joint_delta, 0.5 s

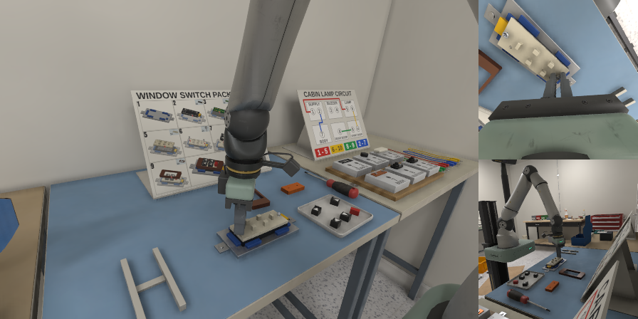R joints -29 29 -23 129 25 26 118, 424 57 41, 0 -1 -100, -75 67 -1, 8. Torso joints 556. Camera 91 308 346, 76 -54 -36, -56 -82 6

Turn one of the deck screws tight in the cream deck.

R504500505500502501493515
